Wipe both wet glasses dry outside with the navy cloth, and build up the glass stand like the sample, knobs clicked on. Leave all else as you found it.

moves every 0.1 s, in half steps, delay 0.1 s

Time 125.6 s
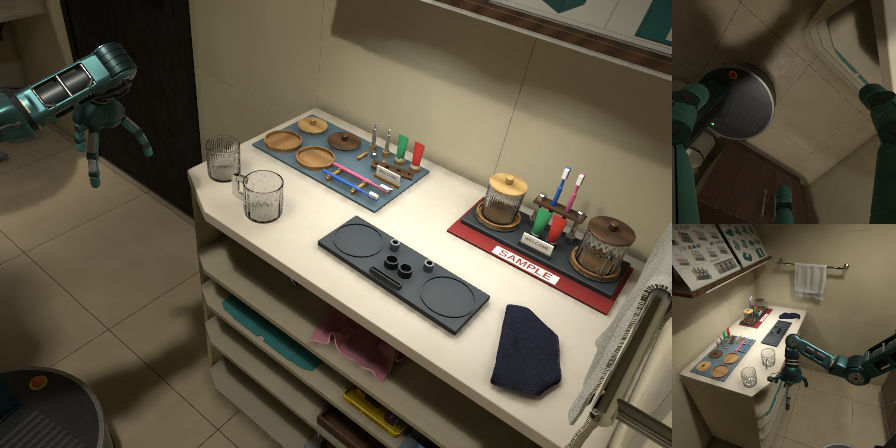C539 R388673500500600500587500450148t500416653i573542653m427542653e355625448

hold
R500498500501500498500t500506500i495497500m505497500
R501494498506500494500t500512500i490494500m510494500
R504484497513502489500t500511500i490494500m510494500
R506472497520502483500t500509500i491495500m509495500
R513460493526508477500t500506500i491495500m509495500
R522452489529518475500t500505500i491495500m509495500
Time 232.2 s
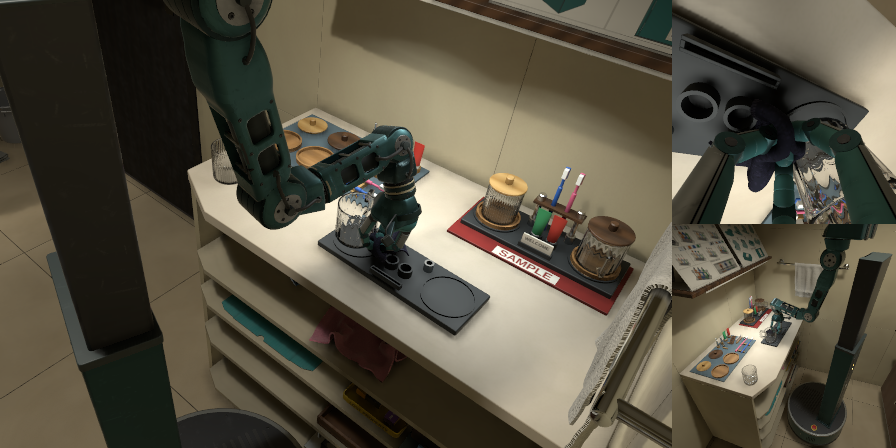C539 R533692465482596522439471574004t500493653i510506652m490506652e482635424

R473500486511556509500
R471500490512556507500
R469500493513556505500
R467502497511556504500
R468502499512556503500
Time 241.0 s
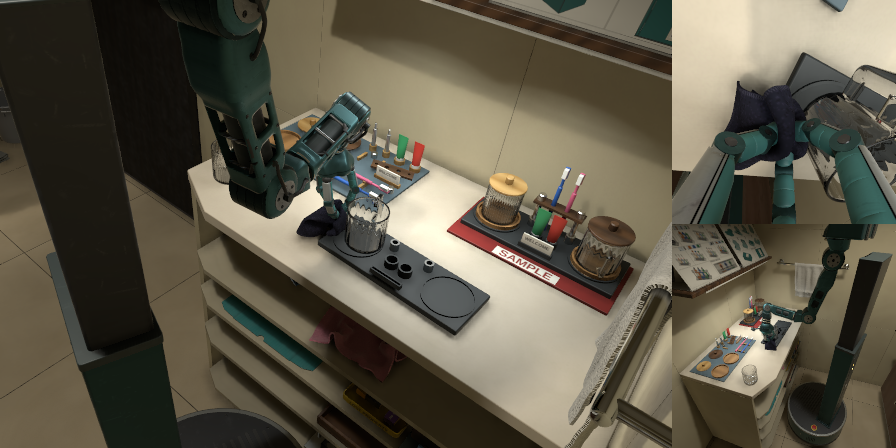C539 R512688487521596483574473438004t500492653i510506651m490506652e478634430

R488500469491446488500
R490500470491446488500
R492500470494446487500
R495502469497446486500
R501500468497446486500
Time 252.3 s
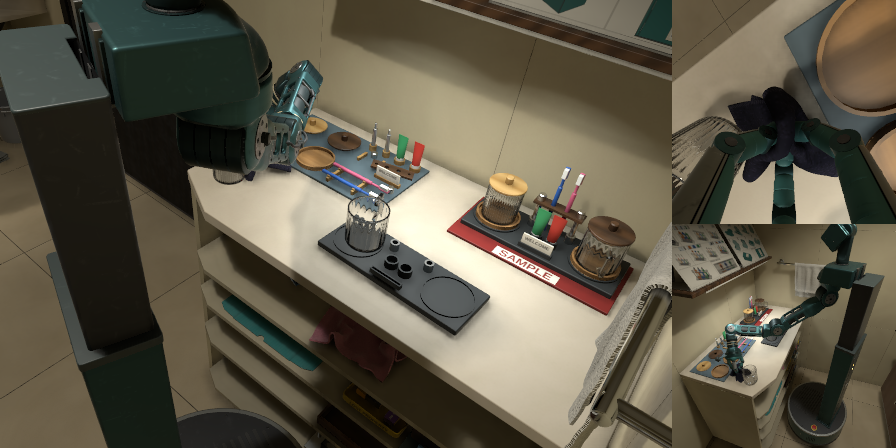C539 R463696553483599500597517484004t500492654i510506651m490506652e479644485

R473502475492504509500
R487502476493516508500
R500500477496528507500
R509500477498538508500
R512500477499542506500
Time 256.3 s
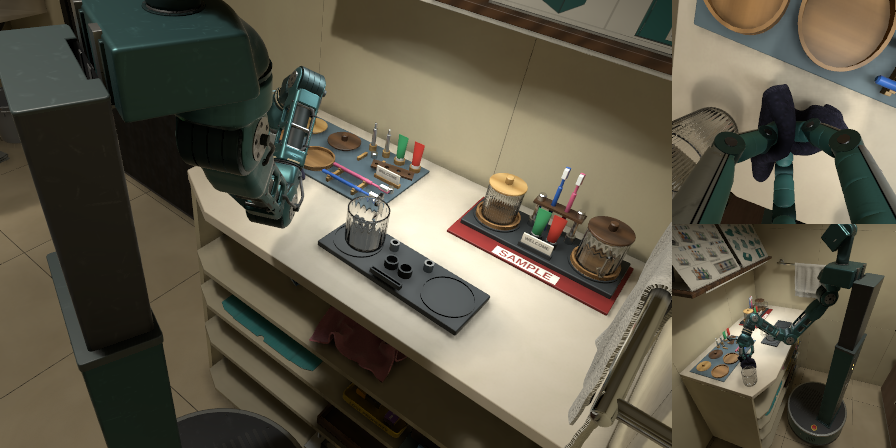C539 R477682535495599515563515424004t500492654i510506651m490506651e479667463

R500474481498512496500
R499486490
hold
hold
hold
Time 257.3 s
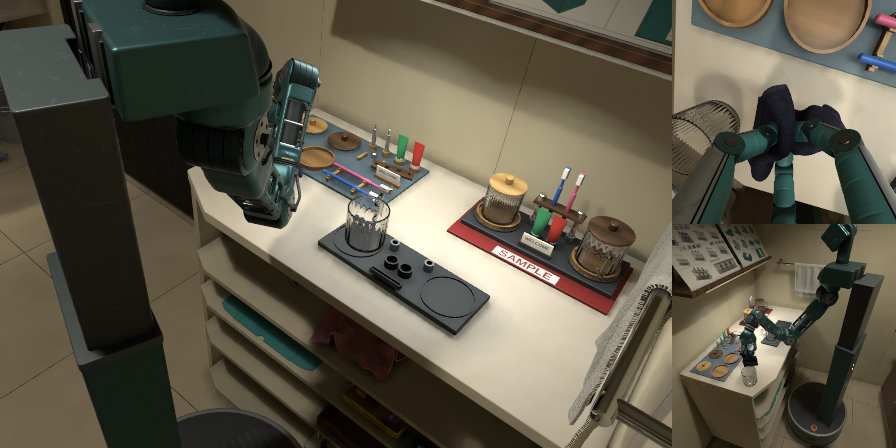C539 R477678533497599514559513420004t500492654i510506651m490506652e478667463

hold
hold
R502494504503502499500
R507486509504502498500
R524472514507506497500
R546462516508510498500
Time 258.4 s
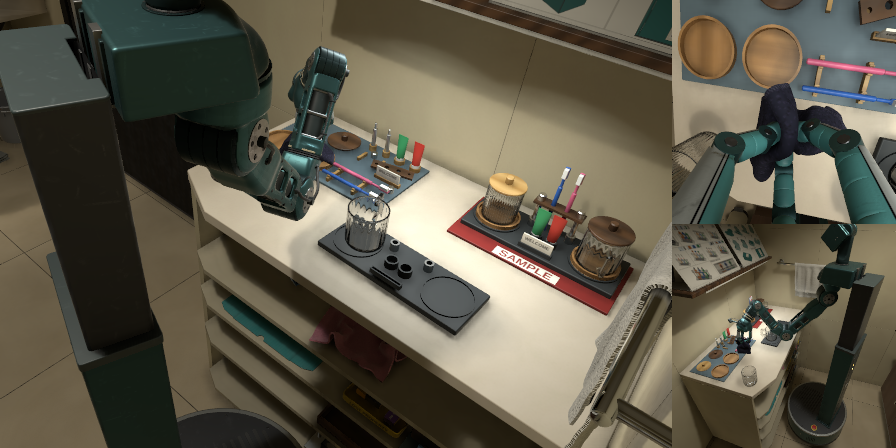C539 R502667534504597523544519412004t500492654i510506651m490506651e491663465

R618486459504530498500
R616488451502528497500
R614490442502528497500
R609494435502530497500
R605496430501530498500
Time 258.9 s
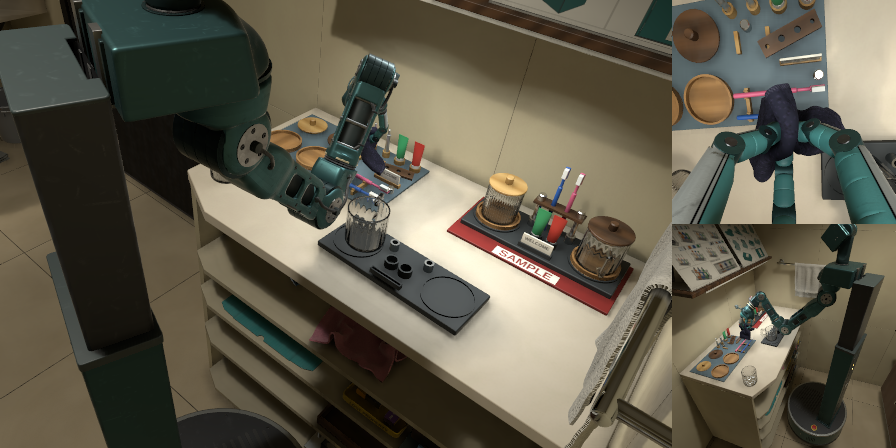C539 R533663522512596524520521404004t500492654i510506651m490506651e504662457

R601498425499530497500
R596498418499528497500
R590502412499528497500
R586502407498530499500
R579504403498530499500
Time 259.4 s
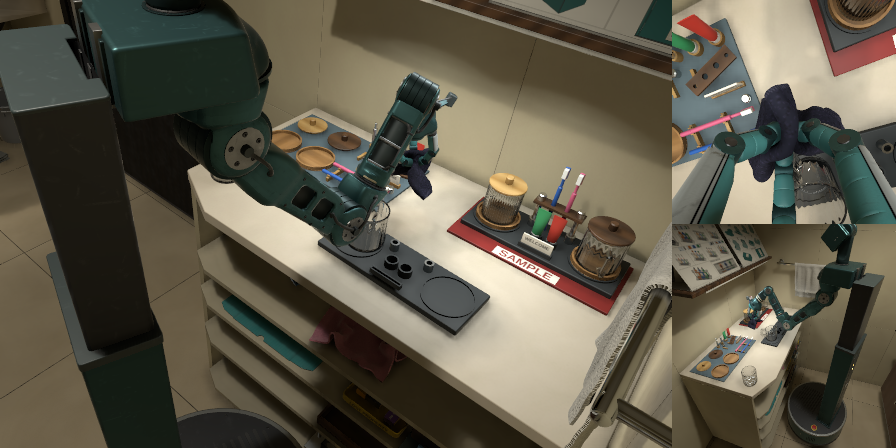C539 R558663500519596520496521402004t500492654i510506651m490506651e514663446

R575506398500530500500
R567510393500530500500
R559510393497530501500
R546512404497526501500
R532514419497520501500
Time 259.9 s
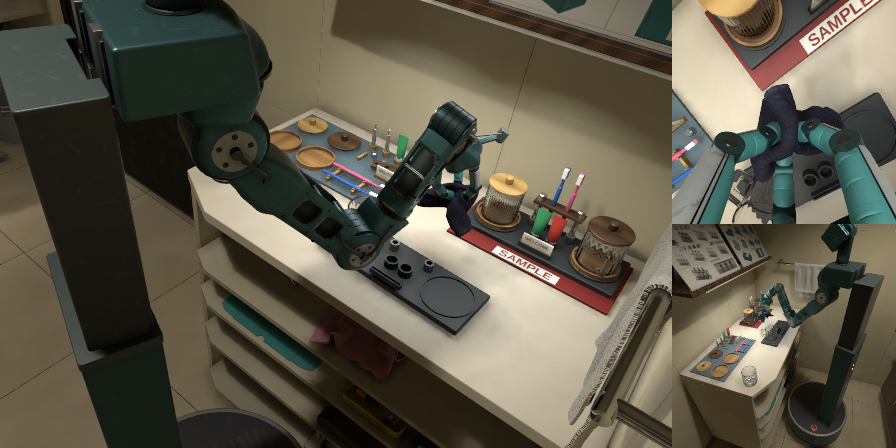C539 R576665473523596514470520407004t500492654i510505651m490506651e519664432

R518512443499514502500
R509510466498510503500
R502508485
R500506493
R499504497
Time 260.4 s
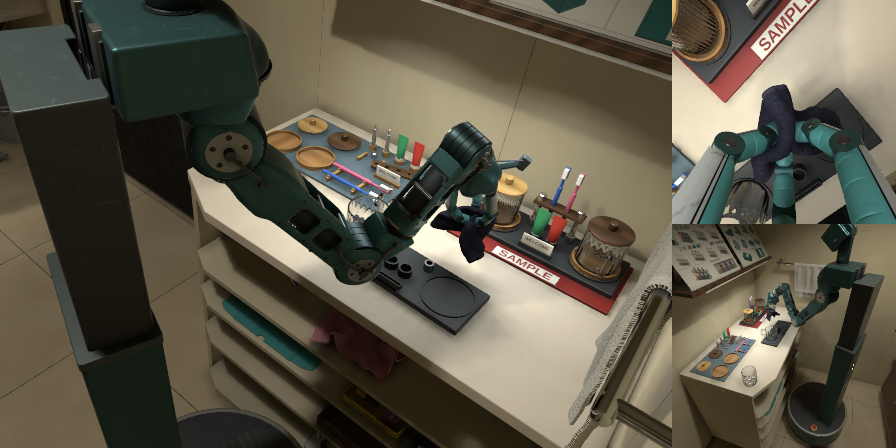C539 R579668462522597511461519410004t500492654i510506651m490506651e519666428

hold
hold
hold
hold
hold
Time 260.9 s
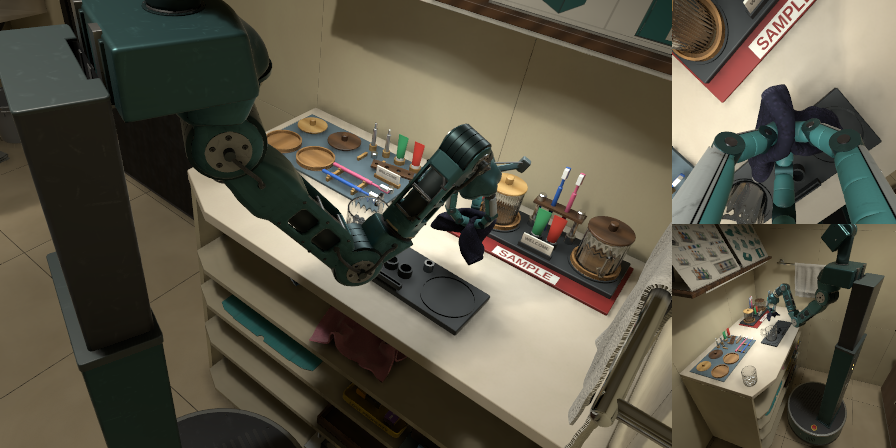C539 R579668462523597510461519410004t500492654i510506651m490506651e518666428

hold
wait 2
R505500487499504502500
R512500472500508504500
R524500449499514506500
R533500429498518508500
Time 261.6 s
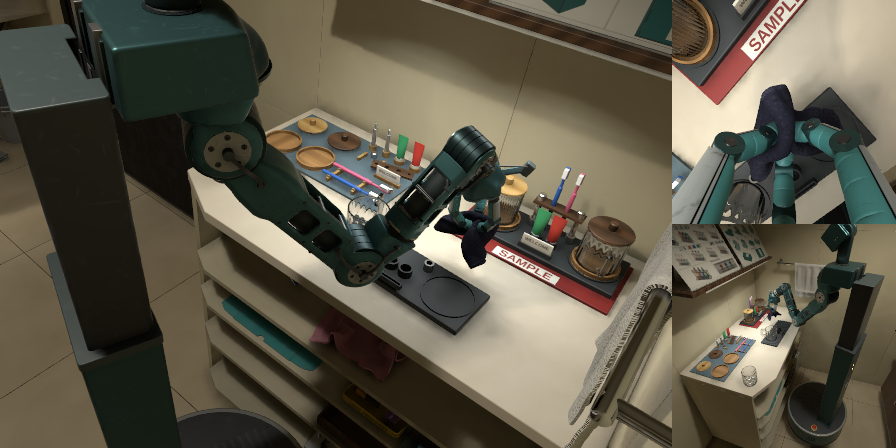C539 R582668456521597509456517412004t500492654i510506651m490506651e520665425

R541502413498522511500
R544504407498524511500
R545506406497526512500
R543508405497526512500
R543510405498524511500
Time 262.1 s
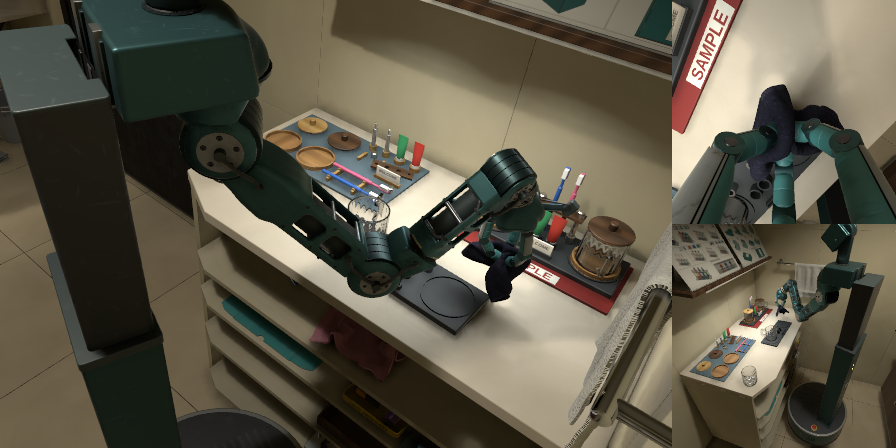C539 R593670432511599504437510423004t500492654i510505651m490506651e527660415

R543514405497524510500
R544518407496524511500
R543522409497524510500
R537536419498522508500
R530552434498516508500
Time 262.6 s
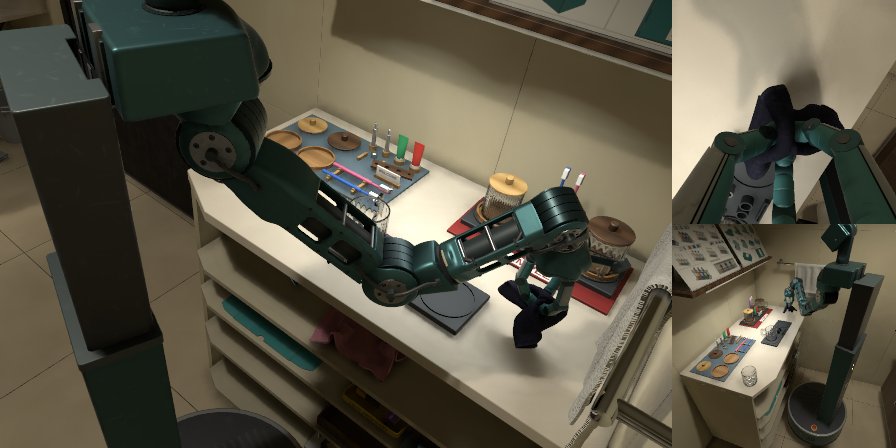C539 R603676409502600501422502438004t500492654i509505651m490506652e533654404

R518568462498510503500
R505574487
R499572502500500500500
R498560503
R499548502
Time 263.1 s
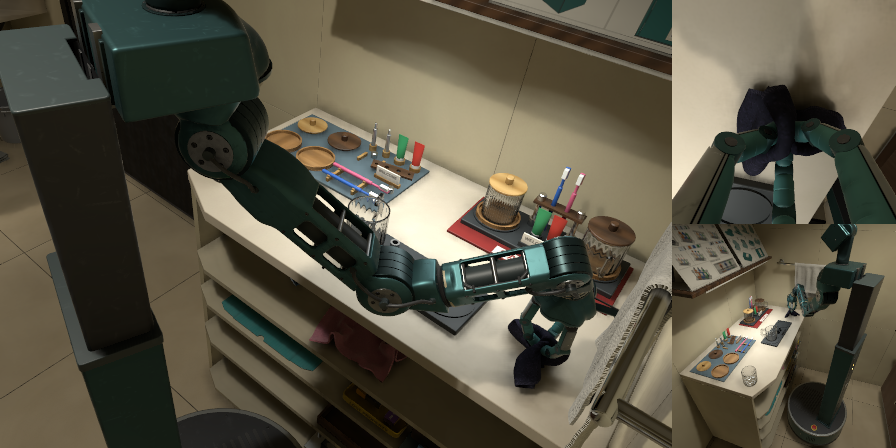C539 R605693404499600500420500441004t500492654i509505651m490506652e530657403

R500536500
R500522500
R499514502
hold
R500502500
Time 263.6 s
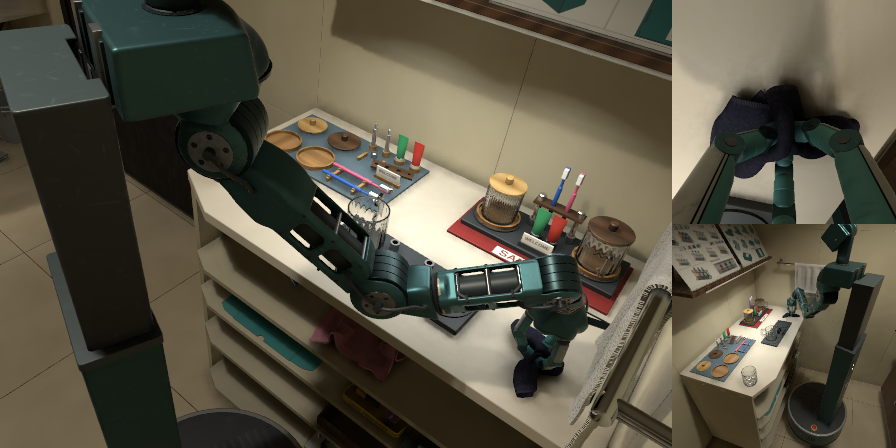C539 R605699404500600500420500441004t500492654i509505651m490506652e528658403

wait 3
Rt500529479i471483475m530483474
R500498500t500502495i494497494m507496493
R500496500t500467501i528516503m473516502
Rt500453500i542524502m458524501
R500498500t500453500i546527501m455526501
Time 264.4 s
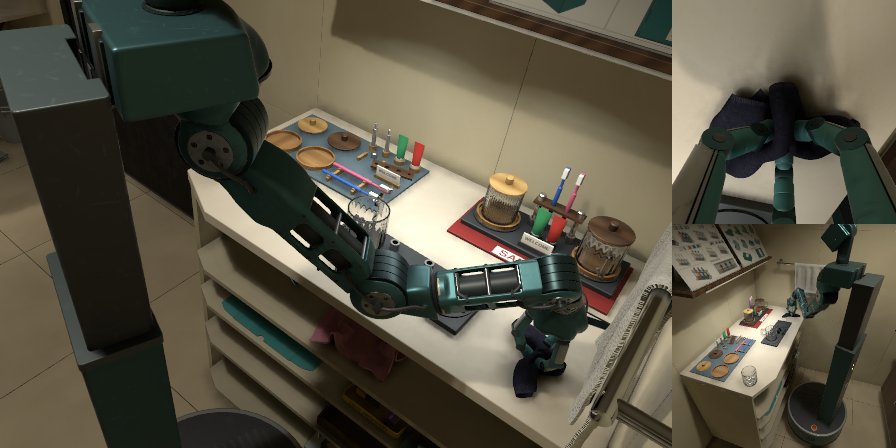C539 R605698404500600500419500441049t500466655i528516653m472516653e528658403

R500498500i526515499m474515499
R500496500t500490498i509505499m491505499
hold
R500496500
hold
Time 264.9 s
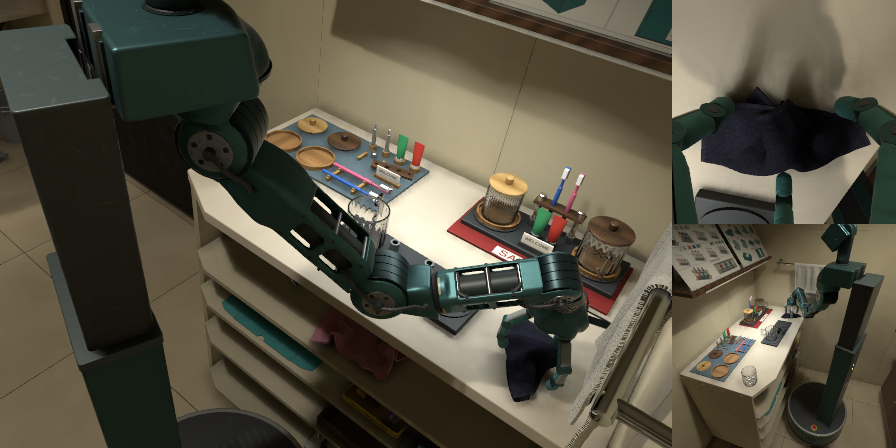C539 R605698404500600500419500441105t500440652i553530653m447530652e528658403

hold
R499498502
R499496502
hold
R500498500
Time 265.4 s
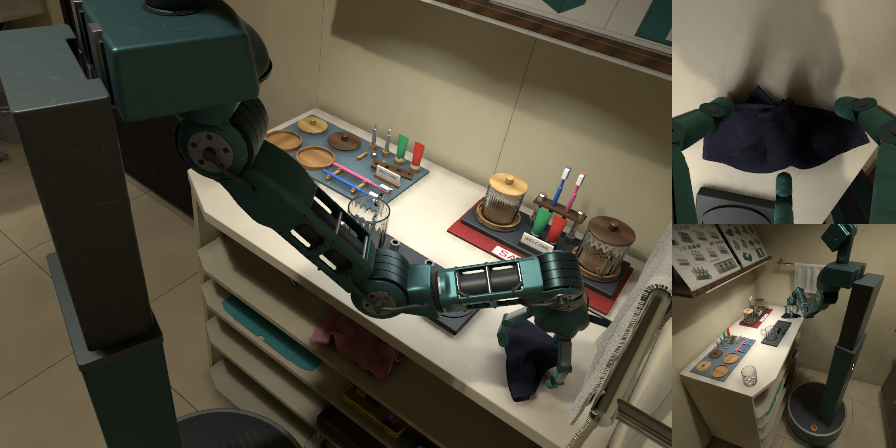C539 R605697404500600500419500441104t500440652i553530653m448530652e528658403

R500496500
hold
R500496500
R500494500
R500490500
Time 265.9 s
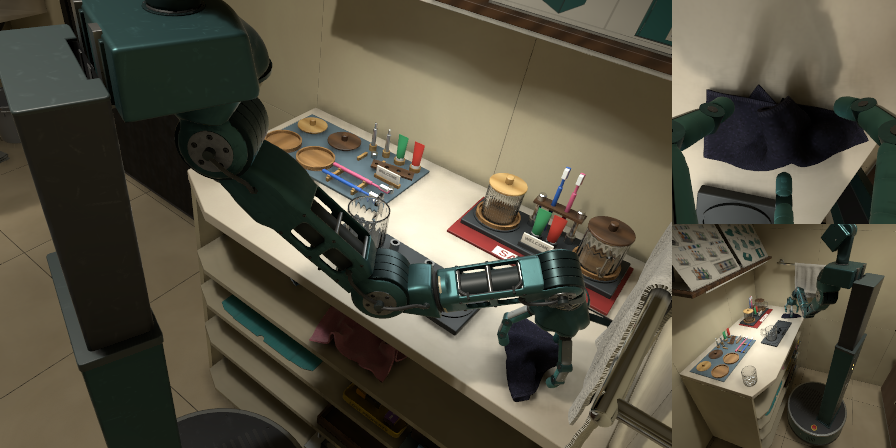C539 R605696404500600500419500441104t500440652i553530653m448530652e529658403

R500482500
R500470500
R500458500
R500450500
R500446500
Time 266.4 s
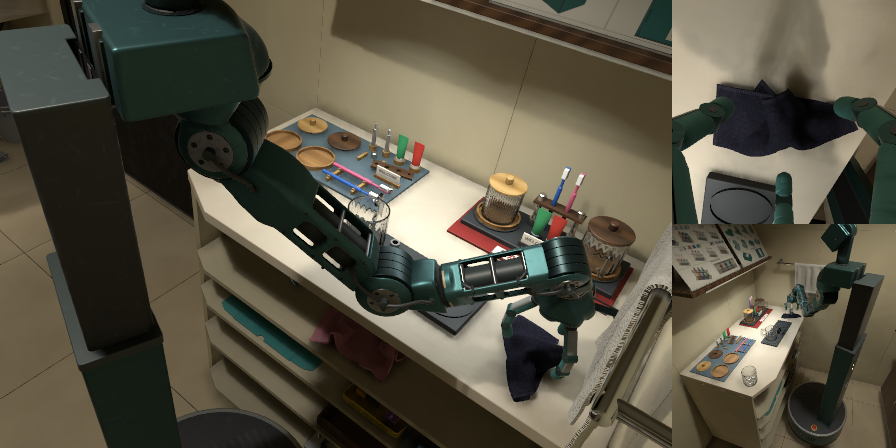C539 R605688404500600500419500441104t500440652i553530653m448530652e531655403

R500448500500500500500
R500462500
R500476500
R500490500
hold
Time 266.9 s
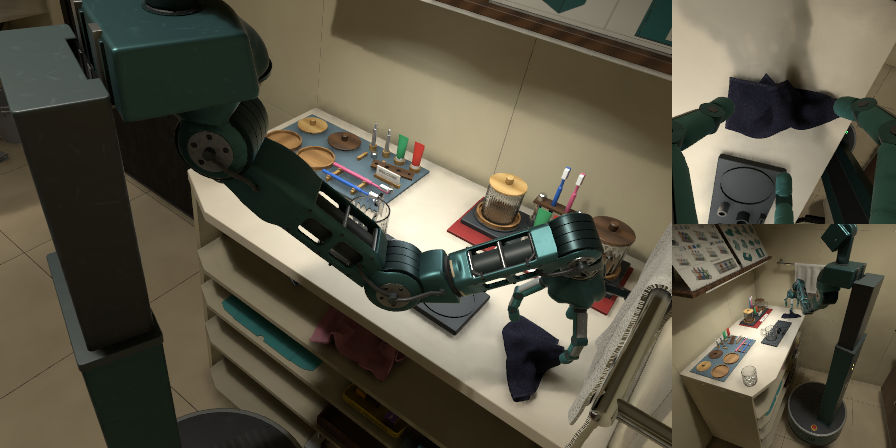C539 R605679404500600500419500441104t500440652i553530653m448530652e533652402

hold
R495496509t500497500i502501500m498501500
R487494518t500492500i507504500m493504500
R472488539500498500500
R458484561500496500500
R442480584499492497500
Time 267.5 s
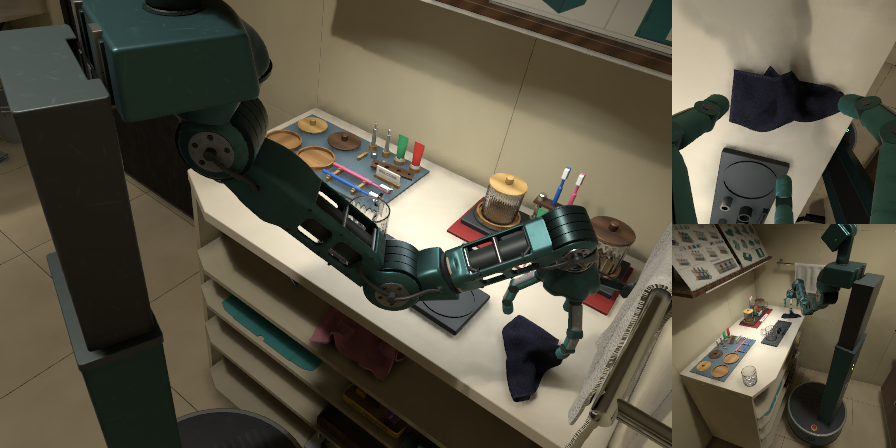C539 R601677409500600500420500440118t500433652i558534653m442534653e531656406

R431478599500490496500
R428478604500488493500
R427482606500486488500
R427484603501484487500
R427484603503482488500
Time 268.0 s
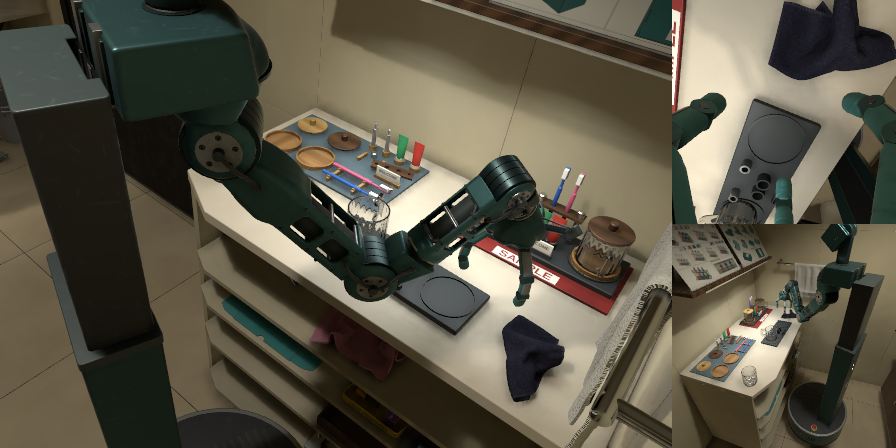C539 R584672435508600500427506432120t500432652i559534653m441534652e521665420

R428486604503480488500
R428488604503480490500
R428488604504478493500
R429488602503478495500
R429488602503478495500
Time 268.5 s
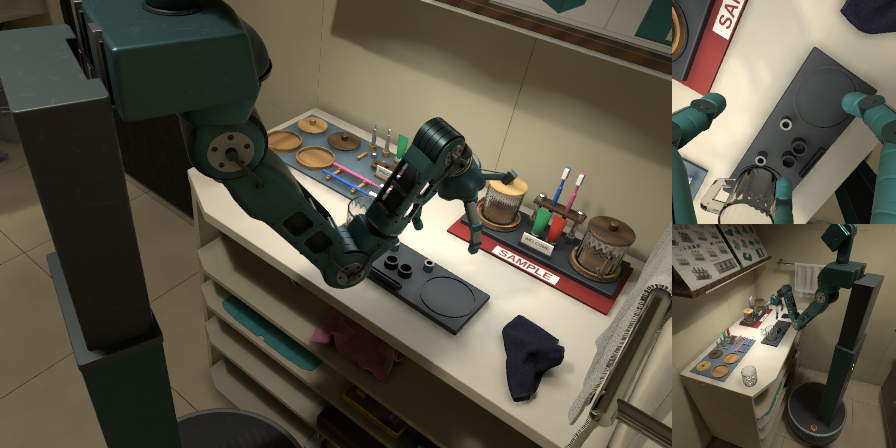C539 R566668462518598505441515420120t500432652i559534653m441534652e511670433

R428490604504478498500
R428490604502476501500
R430490605501476503500
R431492603501476503500
R431492603500476504500
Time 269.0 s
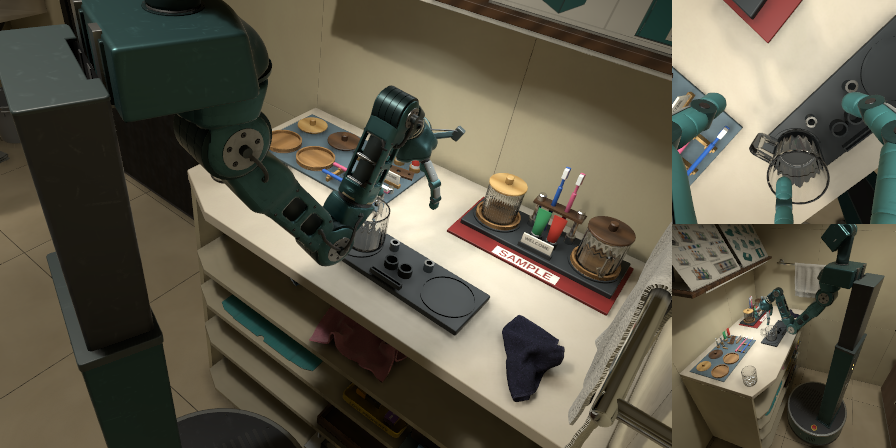C539 R549666487518598509457516411120t500432652i559534653m441534652e505669444

R431492603499474506500
R430494605498474508500
R430494605495474509500
R430494605495474509500
R430496605493474508500
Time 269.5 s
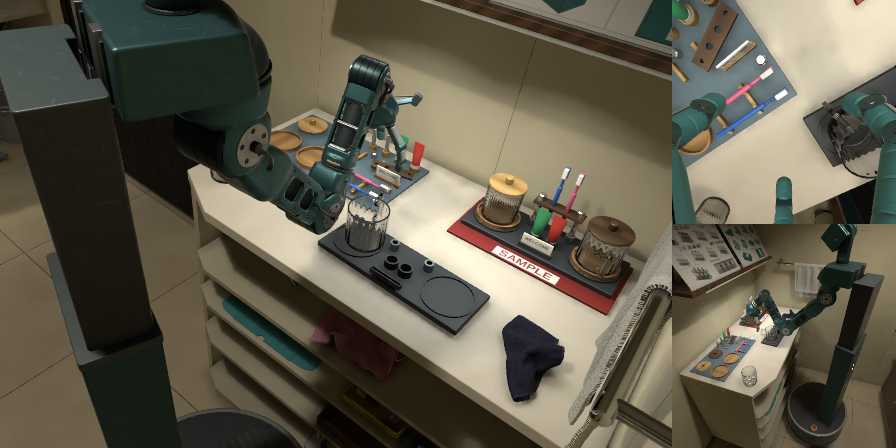C539 R529664517509599509480510403120t500432652i559534653m441534652e498661463

R431498603492474509500
R430498605490474508500
R430500605491472507500
R430502605492472505500
R433510600496474502500
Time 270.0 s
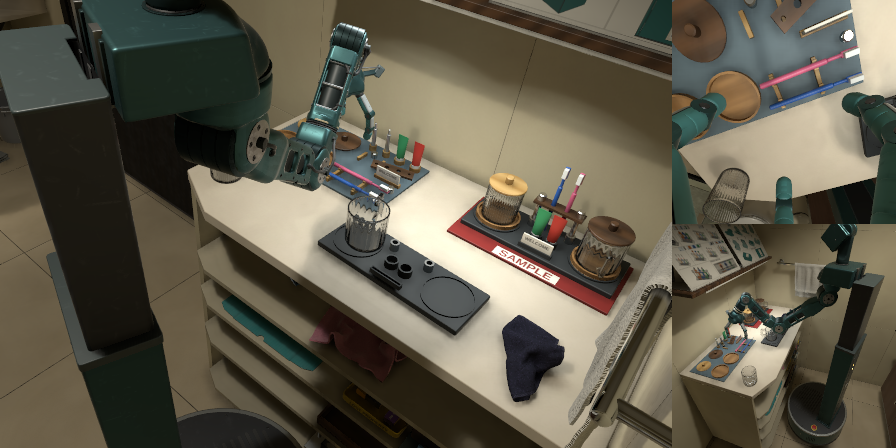C539 R510664544501600501504501400120t500432652i559534653m441534652e491646480

R447536580501478503500
R465568554502484501500
R485598526
R497608510
R503594499
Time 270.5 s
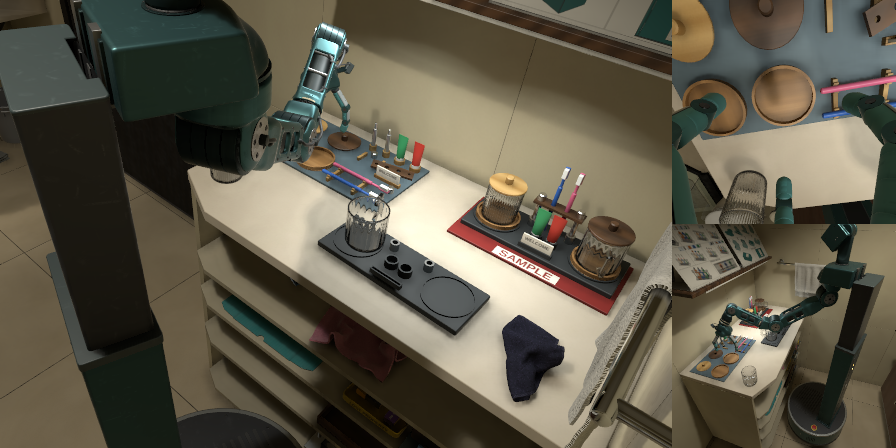C539 R500679559500600499518499402120t500432652i559534653m441534652e486645482

R504566498503500499500
R503540499
R503526499
R503514499
R501510498
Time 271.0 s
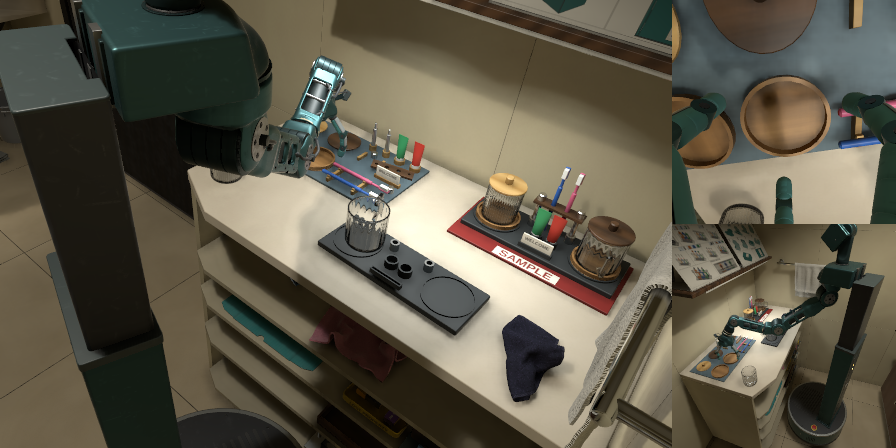C539 R500693559500600500518500402120t500432652i559534653m441534652e486649480

hold
hold
hold
R501506498
R501512498
R501520498
